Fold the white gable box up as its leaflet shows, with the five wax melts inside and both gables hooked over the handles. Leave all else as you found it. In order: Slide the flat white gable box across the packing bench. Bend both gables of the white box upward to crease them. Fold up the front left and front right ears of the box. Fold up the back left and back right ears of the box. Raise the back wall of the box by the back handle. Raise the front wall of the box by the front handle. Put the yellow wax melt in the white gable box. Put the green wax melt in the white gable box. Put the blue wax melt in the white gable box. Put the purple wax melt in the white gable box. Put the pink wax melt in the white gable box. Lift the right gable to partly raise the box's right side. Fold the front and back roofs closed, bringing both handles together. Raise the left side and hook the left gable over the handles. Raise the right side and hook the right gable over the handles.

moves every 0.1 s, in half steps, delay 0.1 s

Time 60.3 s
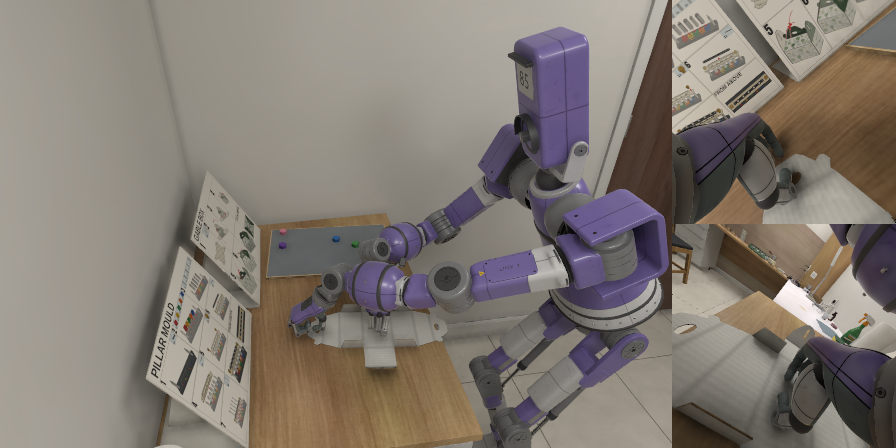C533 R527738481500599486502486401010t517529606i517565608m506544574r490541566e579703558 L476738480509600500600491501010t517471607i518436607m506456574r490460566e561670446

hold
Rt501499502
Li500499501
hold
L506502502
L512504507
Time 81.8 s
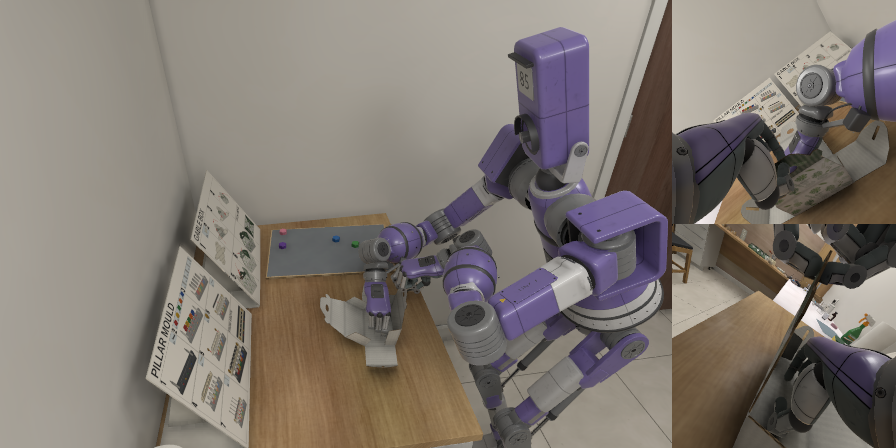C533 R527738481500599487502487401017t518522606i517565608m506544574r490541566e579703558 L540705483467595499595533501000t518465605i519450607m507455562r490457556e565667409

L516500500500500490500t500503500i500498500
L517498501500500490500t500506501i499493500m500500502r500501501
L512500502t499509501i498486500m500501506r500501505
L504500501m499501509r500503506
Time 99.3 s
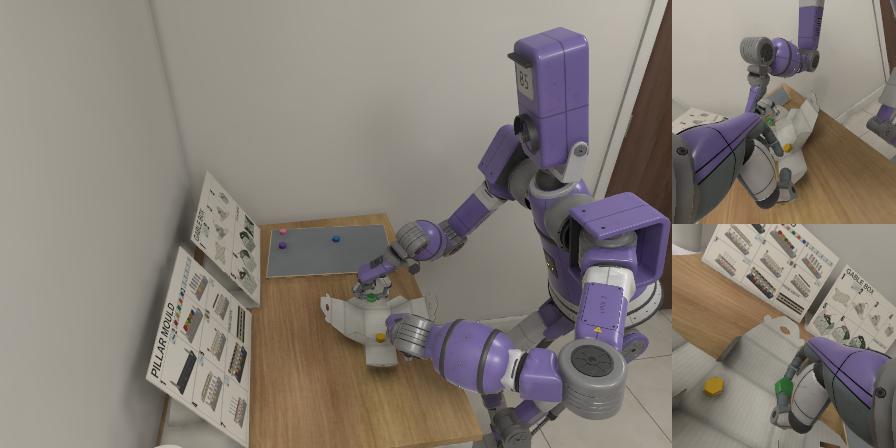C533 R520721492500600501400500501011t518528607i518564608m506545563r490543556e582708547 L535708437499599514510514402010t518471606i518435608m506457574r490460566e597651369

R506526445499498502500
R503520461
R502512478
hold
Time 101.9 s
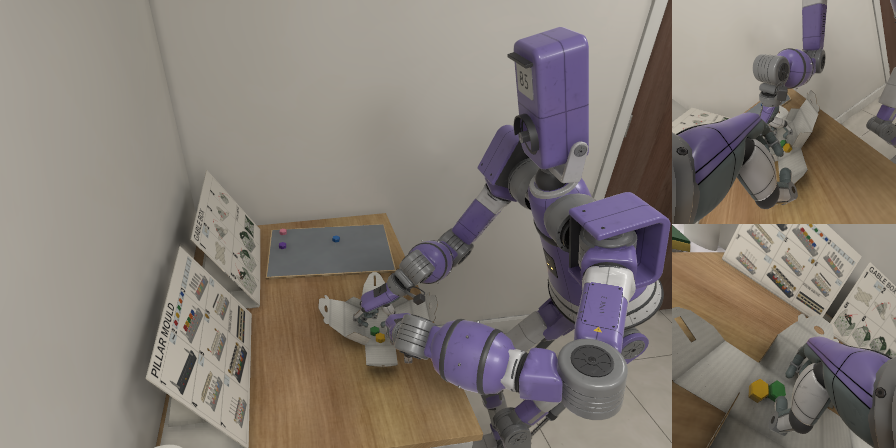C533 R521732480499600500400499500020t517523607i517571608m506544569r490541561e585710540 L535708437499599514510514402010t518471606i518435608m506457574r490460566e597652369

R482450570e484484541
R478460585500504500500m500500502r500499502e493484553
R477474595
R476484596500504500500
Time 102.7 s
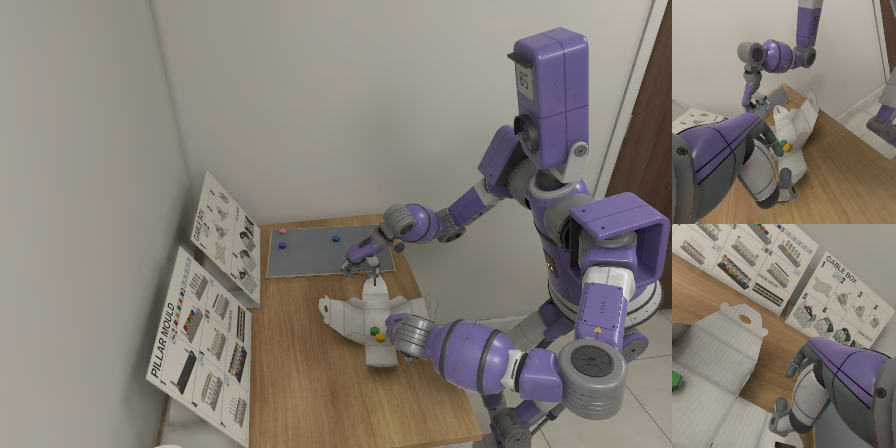C533 R512718516500600500400500505020t517522607i517571608m506544574r490540566e584704563 L535708437499599514510514402010t518471606i518435608m506457574r490460566e597652369

R475502601501506498500
R474502602500506500500e520472558
R475502601500506500500
R476502602502506501500
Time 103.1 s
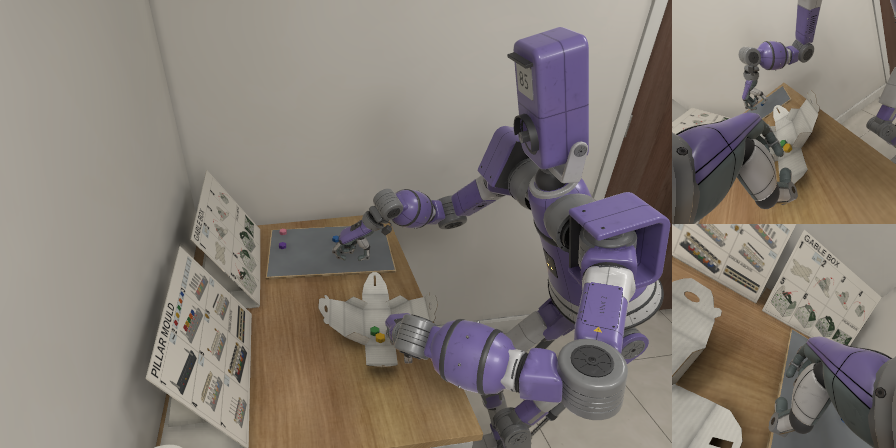C533 R507718538500600500400500509020t517522607i517571608m506544574r490540566e589699576 L535708437498599514510514402010t518471606i518435608m506457574r490460566e597652369

R475506604502506501500
R474506602500506500500
R476506599500506500500
R476506599502508501500
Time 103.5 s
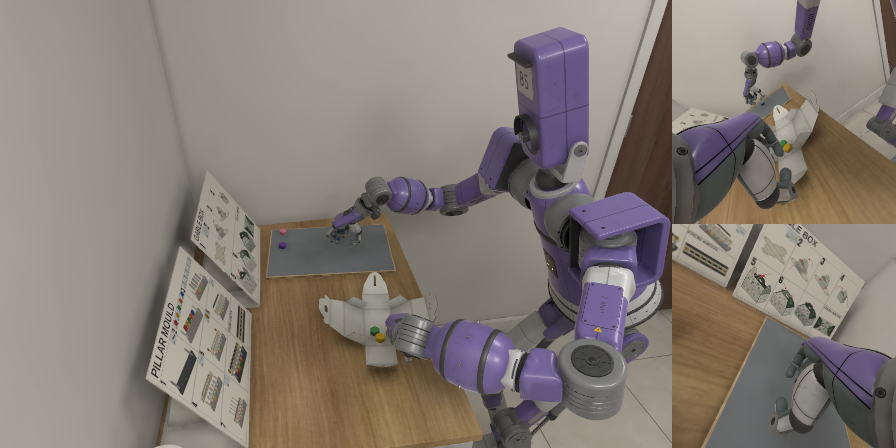C533 R500719563501600500401501514020t517522607i517571608m506544574r490540566e592692586 L535708437498599514510514402010t518471606i518435608m506457574r490460566e597652369

R476508596
R479512586500506500500
R483518571
R488524552502504501500
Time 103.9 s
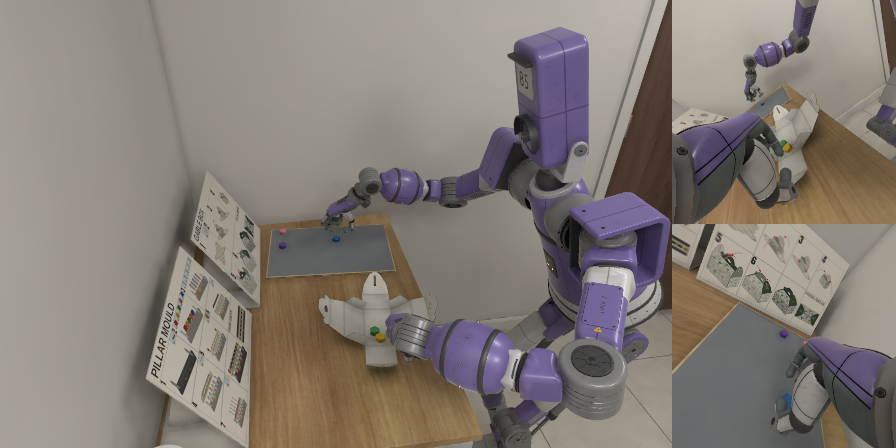C533 R496721581501600500402501518020t517522607i517571608m506544574r490540566e592689589 L535708437498599514510514402010t518471606i518435608m506457574r490460566e597652369

R493524528
R498524512
hold
R500506500
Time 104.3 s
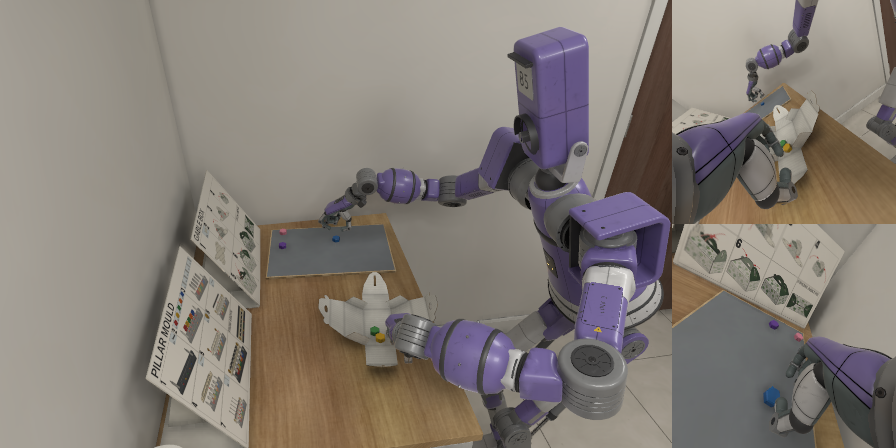C533 R494727589500600500402500519020t517522607i517571608m506544574r490540566e592689589 L535708437499599514510514402010t518471606i518435608m506457574r490460566e597652369

hold
hold
R500522500
R500544500
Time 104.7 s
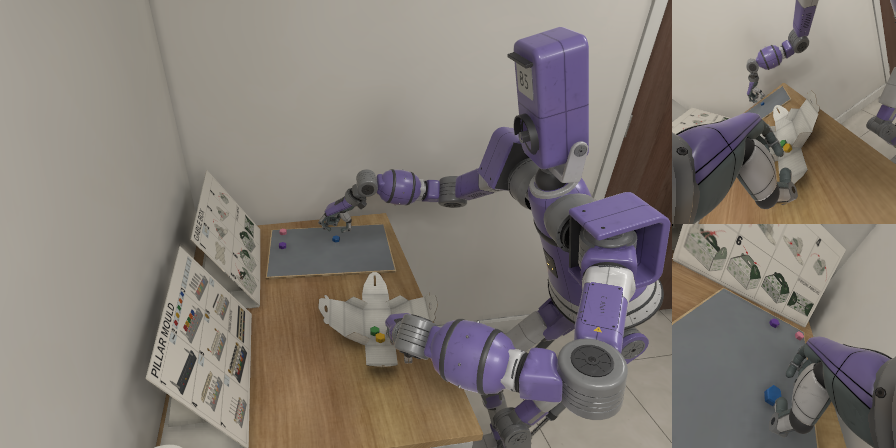C533 R494727589500600500402500519020t517522607i517571608m506544574r490540566e592689589 L535708437499599514510514402010t518471606i518435608m506457574r490460566e597651369

R501546498
R500530500
R500516500
hold
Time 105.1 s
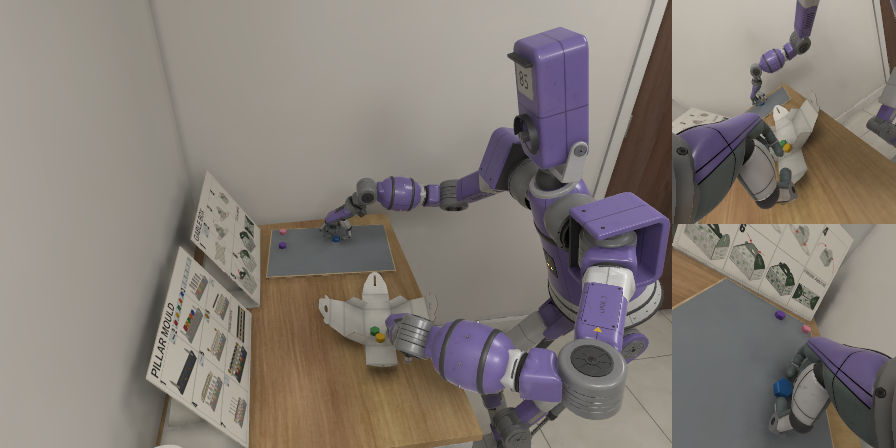C533 R494736589500600500402500519020t517522607i517571608m506544574r490540566e593692586 L535708437499599514510514402010t518471606i518435608m506457574r490460566e597652369

hold
Rt500503500i500497500
Rt501505500i501495500
Ri501495500
Ri501495500
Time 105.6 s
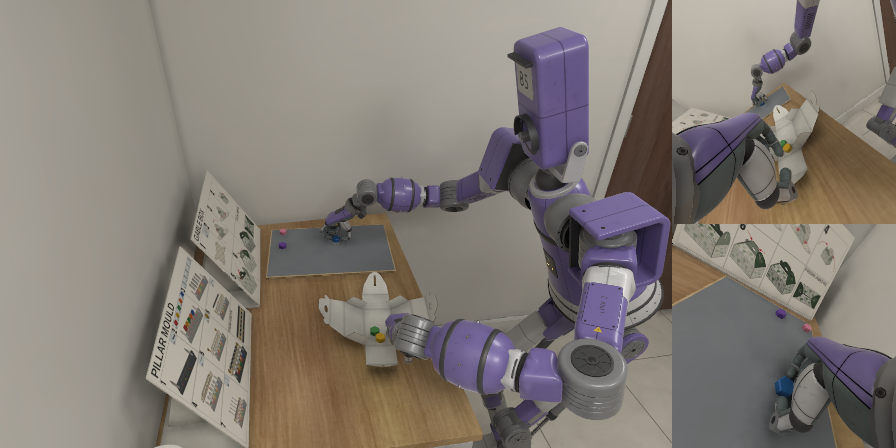C533 R494736589500600500402500519017t517525607i517569608m506544574r490540566e593692586 L535708437499599514510514402010t518471606i518435608m506457574r490460566e597652369

Rt500502500i500495500
hold
Rt499499499i500498499
Rt500502498i501497497m500500498r500501498
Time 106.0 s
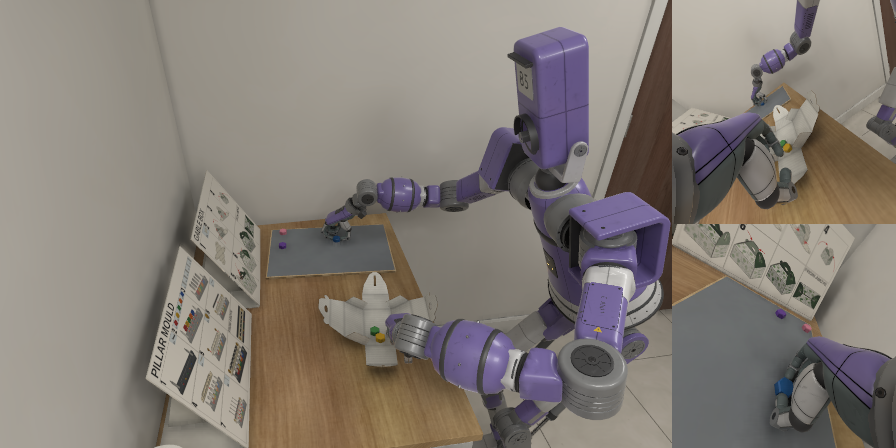C533 R494736589500600500402500519012t517527607i517564609m506544574r490540566e593692586 L535708437499599514510514402010t518471606i518435608m506457574r490460566e597652369

Rt500505498i501495497m500500497r500500497
Rm500500497r500500497
R500496500t500506498i501493498m500500497r500500497
R501478496m500500497r500500497
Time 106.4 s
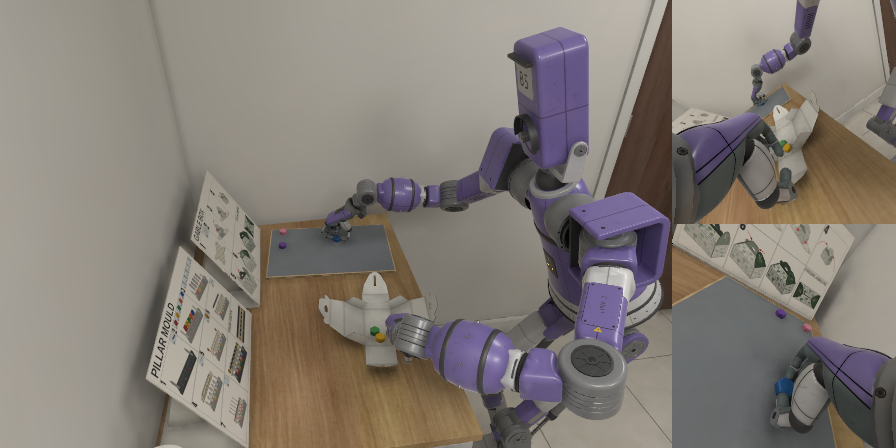C533 R494736589500600500402500519011t517528606i518564608m506544571r490540563e593692586 L535708437499599514510514402010t518471606i518435608m506457574r490460566e597652369

R503458490m500500497r500500497
R507450475500498500500m500500497r500500497
R513454456
R519464433498496499500m500500497r500501497
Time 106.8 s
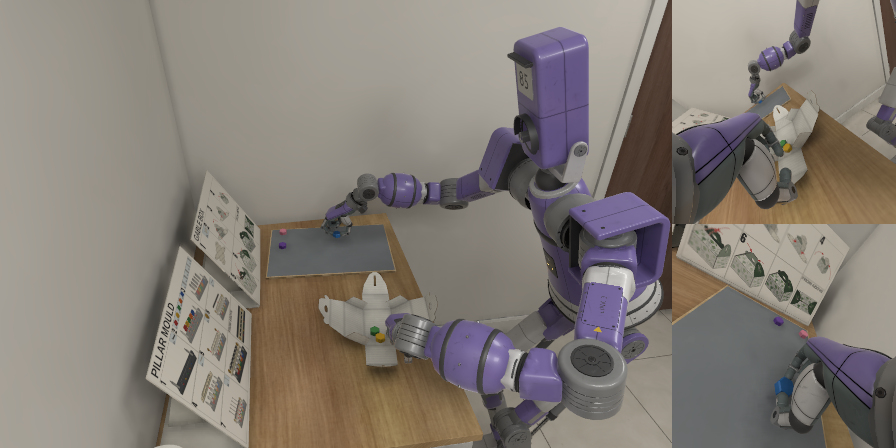C533 R495728586500600501402500519011t517528606i518564608m507544568r490540560e593690588 L535708437499599514510514402010t518471606i518435608m506457574r490460566e597651369

R525474415498494499500
R528482402500494500500m500500497
R528486402500494500500m500501498r500501499
R529486397498494499500
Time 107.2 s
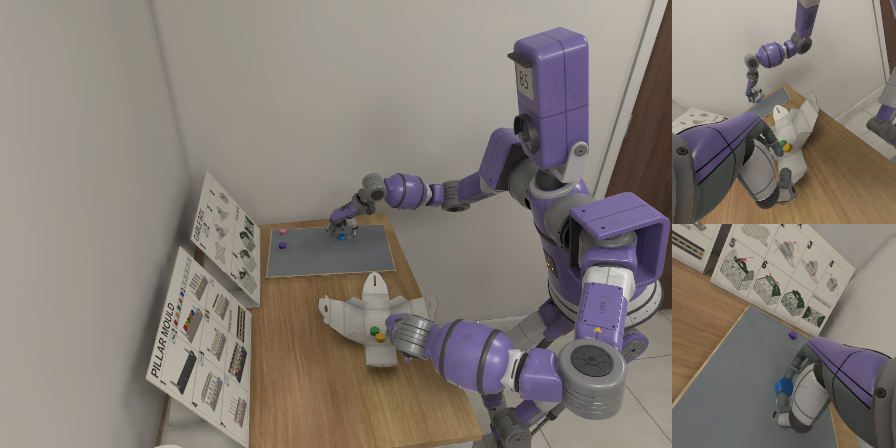C533 R500722569500600501401500516011t517529606i518564608m507544565r490541557e594693586 L535708437499599514510514402010t518471606i518435608m506457574r490460566e597652369

R529486397498494499500
R528488399500494500500
R530490396500492500500
R530494396498494499500
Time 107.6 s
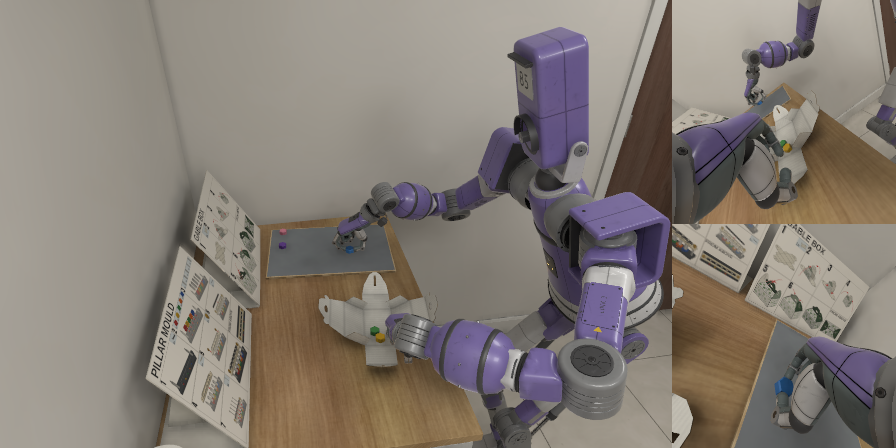C533 R507719544499600501401499511011t517529606i518564608m507545563r490542556e591699577 L535708437499599514510514402010t518471606i518435608m506457574r490460566e597651369

R529498397498494499500
R529498397500494500500
R531500399500494500500
R529500397498494499500
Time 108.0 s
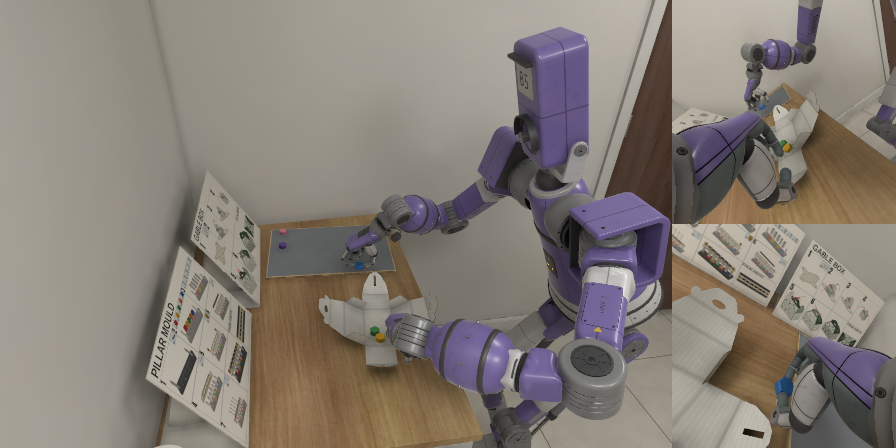C533 R514718522499600500400499506011t517529606i518564608m507545563r490542556e587704566 L535708437499599514510514402010t518471606i518435608m506457574r490460566e597651369

R529502397
R529510405500496500500e484514441
R528518409500494500500
R523526421
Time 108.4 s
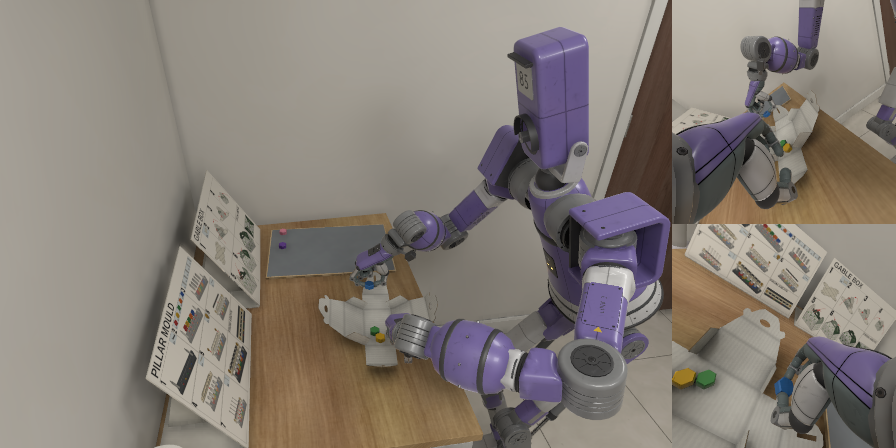C533 R520719502500600500400500503011t517529606i518564608m507545563r490542556e584707555 L535708437499599514510514402010t518471606i518435608m506457574r490460566e597652369

R521532430498496499500
R517532447
R512526463500498500500
R506516479
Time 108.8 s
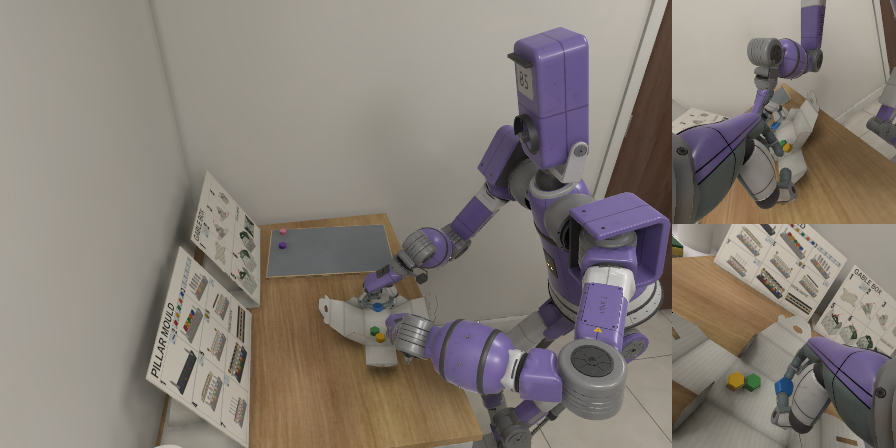C533 R524725487500600500400500500011t517529606i518564608m507545563r490542556e585710545 L535708437499599514510514402010t518471606i518435608m506457574r490460566e597652369

R502506494
hold
hold
R499526502
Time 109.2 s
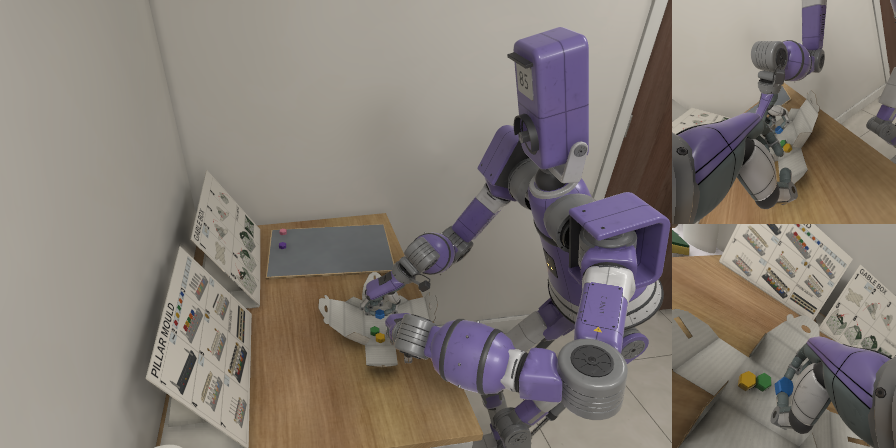C533 R525727485500600500400500500011t517529606i518564608m507545563r490542556e586711543 L535708437499599514510514402010t518471606i518435608m506457574r490460566e597652369

R499552502
R502552501
R502534501t501503498i501494497r500501500
R500516500t500501499i500498499e501500508
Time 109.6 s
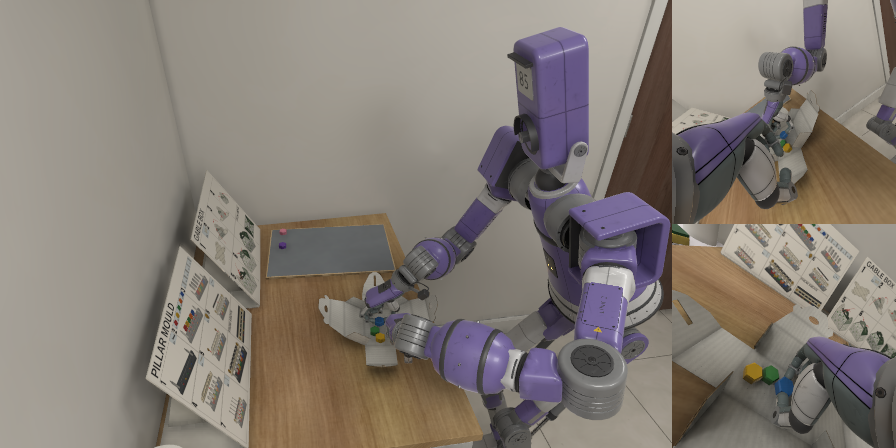C533 R525735485500600500400500500011t517529606i518564608m507545563r490542556e589712545 L535708437499599514510514402010t518471606i518435608m506457574r490460566e597652369

Rt500499500i500501500r500499500
Rt499498500r500499500
Rt499497500i500502500
R500500500i500502500
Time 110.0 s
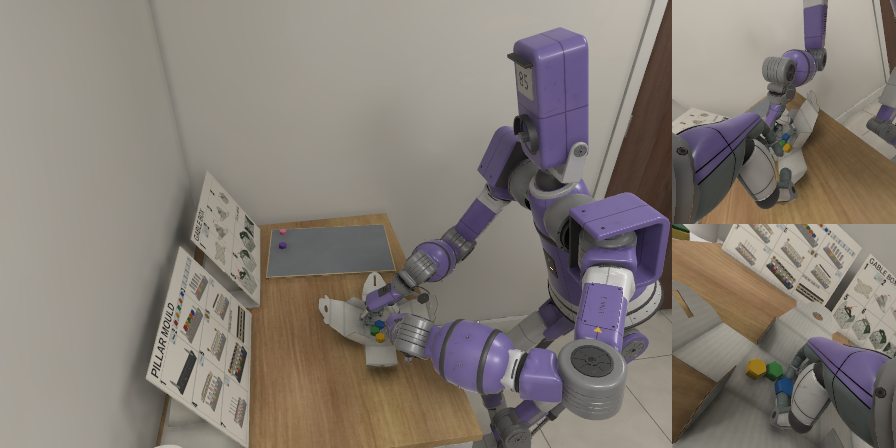C533 R525738485500600500400500500013t518527606i517566608m507545563r490542556e589712546 L535708437499599514510514402010t518471606i518435608m506457574r490460566e597652369

Rt500497500i500503500
Rt500499500m500499504r500499504
Ri500502499m500500506r500499505
Rm500500506r500500507
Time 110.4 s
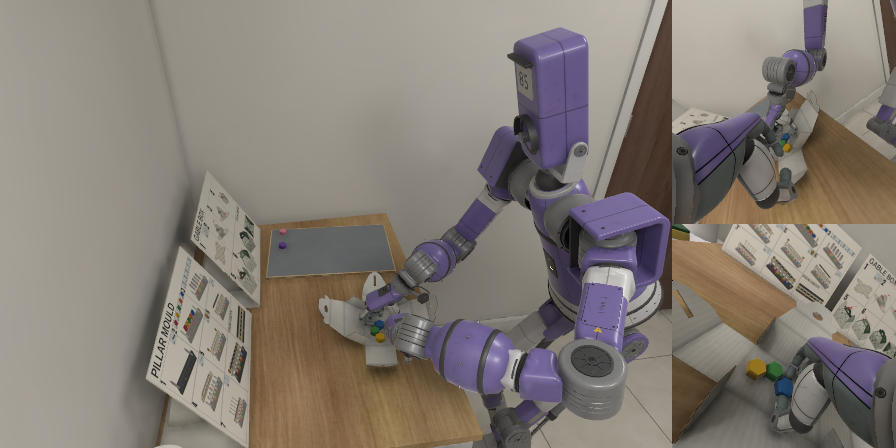C533 R525738485500600500400500500017t517524606i517569608m507544565r490541558e589712546 L535708437499599514510514402010t518471606i518435608m506457574r490460566e597652369

Rm500500506r500499506
Rm500499505
hold
R499496502t499498500i499502500r500500501
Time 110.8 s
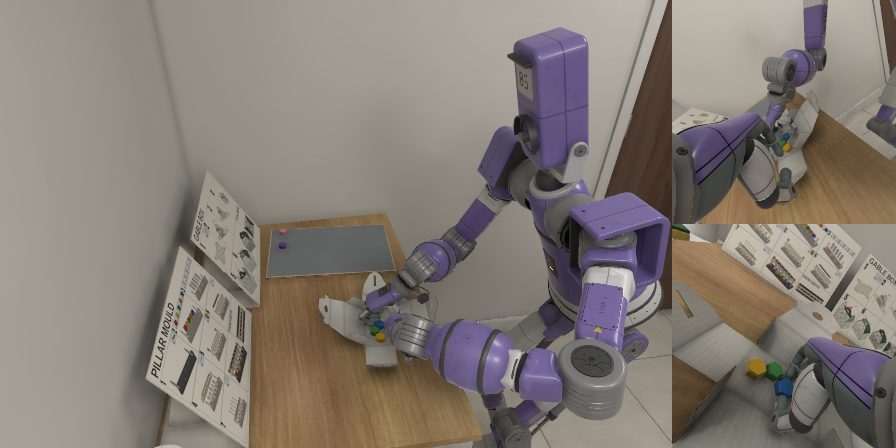C533 R525738485500600500400500500017t517525606i517570608m507544572r490540565e589712546 L535708437499599514510514402010t518471606i518435608m506457574r490460566e597652369

R496472505t500498500m500500501
R492448509
R482436519500500503500
R472436531
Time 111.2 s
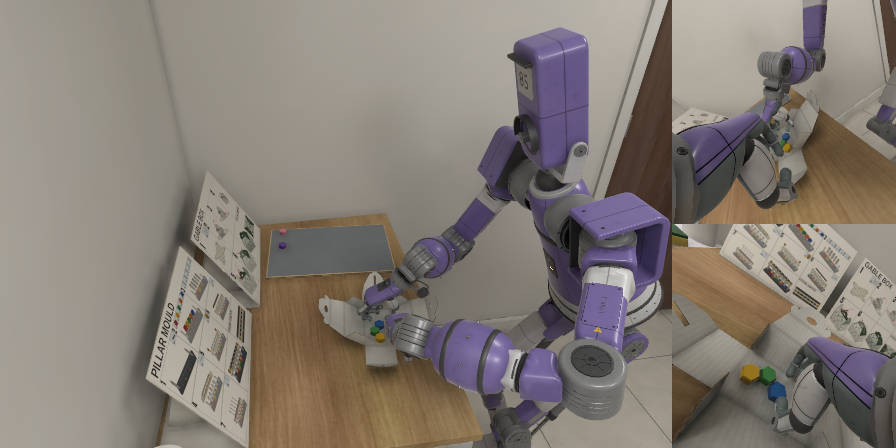C533 R524732486500600500400500500020t517523606i517571608m506543574r490540566e587711546 L535708437499599514510514402010t518471606i518435608m506457574r490460566e597652369

R461446548500500503500
R451460561500498503500
R446474567499498504500
R441484573501500506500e487476551
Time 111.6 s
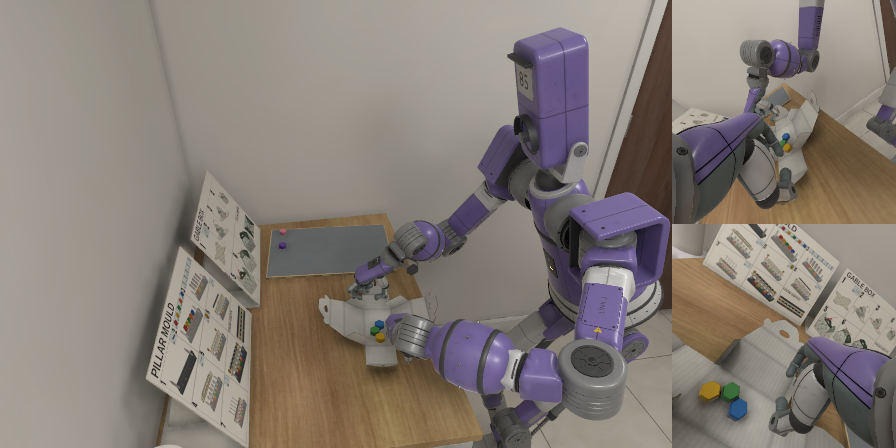C533 R516720495498600500400498499020t517523606i517572608m506543574r490540566e582707550 L535708437498599514510514402010t518471606i518435608m506457574r490460566e597652369

R440492577501500506500
R440498577499498504500
R438502576499498504500
R438500576501498506500
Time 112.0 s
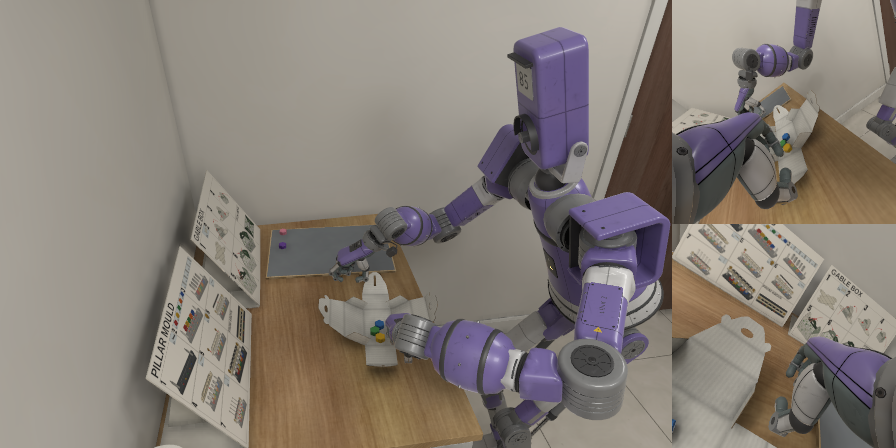C533 R502718513494600499400494498020t517523606i517572608m506543574r490540566e579701563 L535708437498599514510514402010t518471606i518435608m506457574r490460566e597652369

R444500573501500506500
R450500565501500506500
R460500550
R472500534500500503500
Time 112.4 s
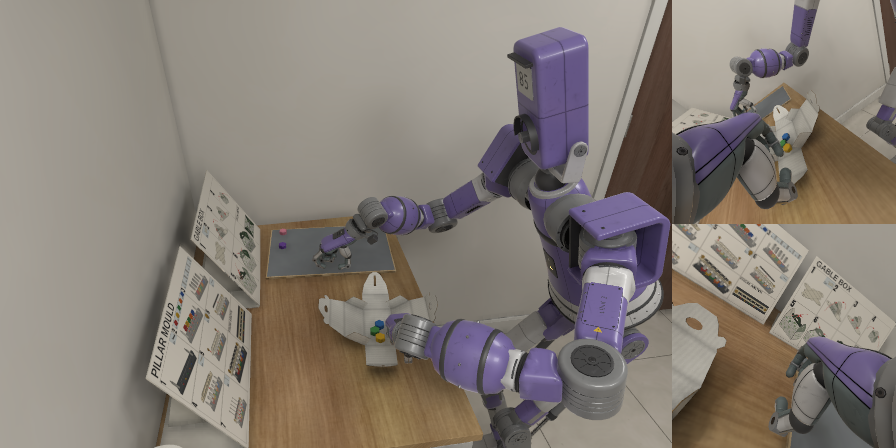C533 R490718528491600500400491497020t517523606i517572608m506543574r490540566e578697568 L535708437498599514510514402010t518471606i518435608m506457574r490460566e597652369

R486500517
hold
hold
hold
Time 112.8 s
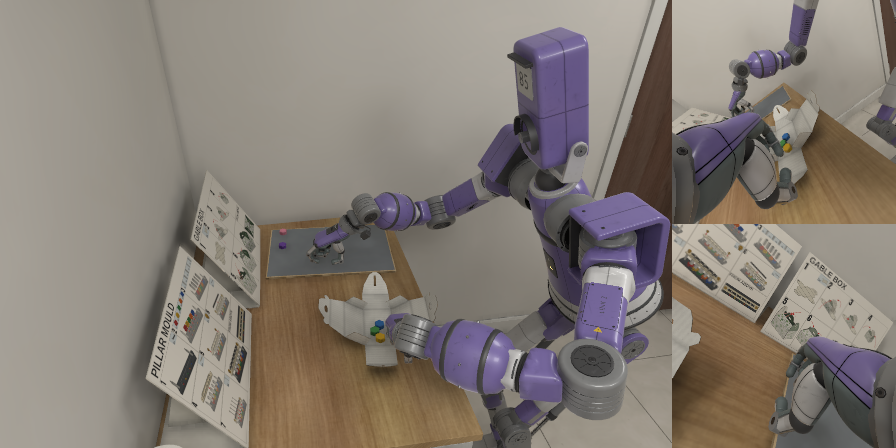C533 R487718532490599500401490497020t517523606i517572608m506543574r490540566e578697569 L535708437499599514510514402010t518471606i518435608m506457574r490460566e597652369

hold
R500500500
L501500498
L501500496 B500499500
L502500494 B500497500
L502500491 B501495500
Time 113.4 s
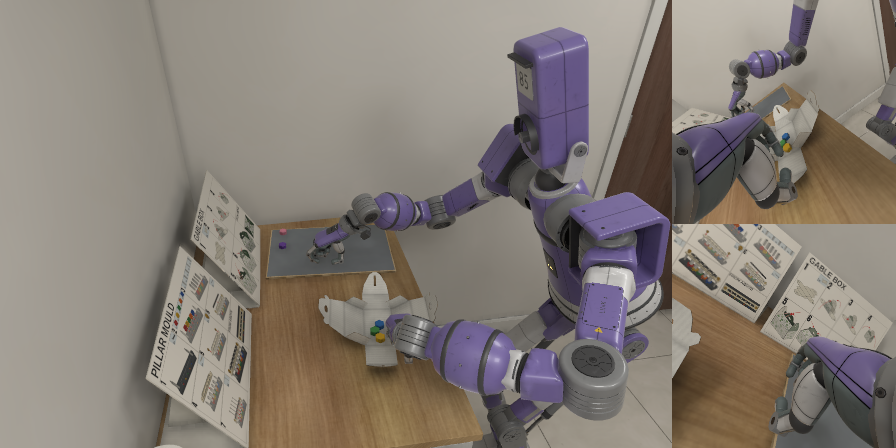C533 R487718532490599500401490497020t517523606i517572608m506543574r490540566e578697569 L535708437498599514510514402010t518471606i518435608m506457574r490460566e597652369

L503500490 B501493500
L504500485 B501492500
L505500484 B501491500
L506500479 B502490500
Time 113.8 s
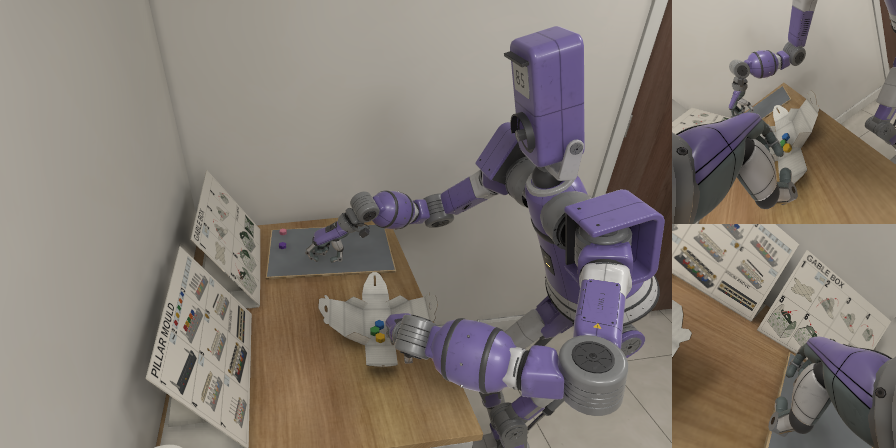C533 R486718535490599500401490497020t517523606i517572608m506543574r490540566e577697573 L535708437498599514510514402010t518471606i518435608m506457574r490460566e599651372

L506500477 B502488500
L506500477 B502487500
L507500475 B502486500
L509500474 B502486500
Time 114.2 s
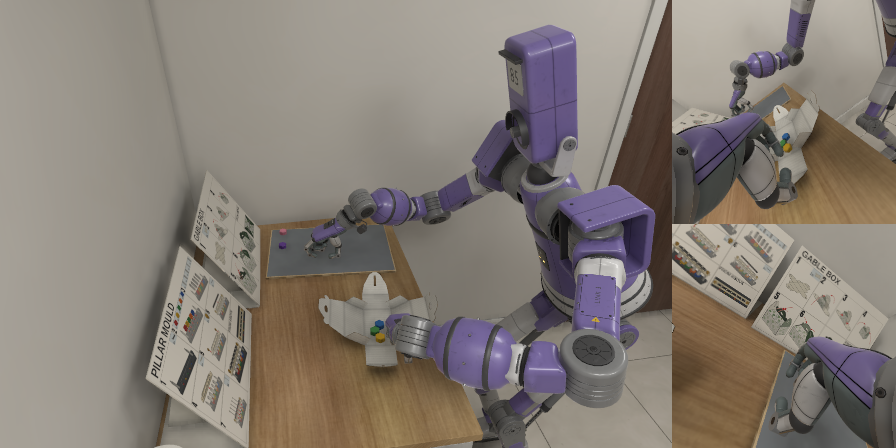C533 R484718540490599500401490497020t517523606i517572608m506543574r490540566e575697576 L535708437498599514511514402010t518471606i518435608m506457574r490460566e600651374

L508500471e513488493 B502485500
L510500469e516490493 B502484500
L508500471 B502484500
L510500469 B502484500
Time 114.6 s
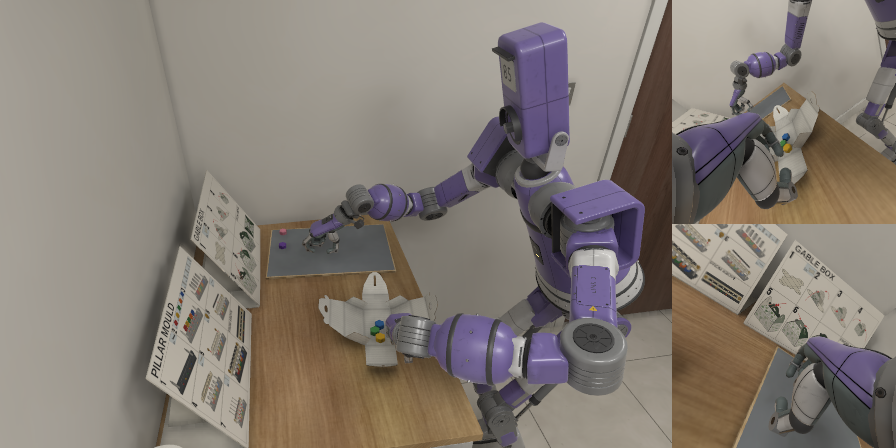C533 R483718546490599500401490497020t517523606i517572608m506543574r490540566e574697583 L535708437498599514510514402010t518471606i518435608m506457574r490460566e602650379

L511500468 B503484500
L508500471 B503484500
L507502469 B502484500
L508500471 B502484500
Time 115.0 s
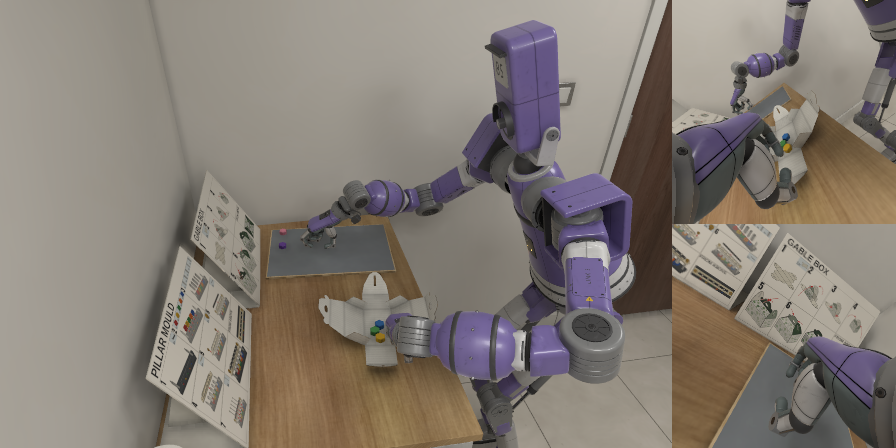C533 R480718553490599500401490497020t517523606i517572608m506543574r490540566e572697589 L535708437498599514510514402010t518471606i518435608m506457574r490460566e603650384

L510498472 B502485500
L509500474 B502486500
L507502475 B502487500
L507502475 B502488500
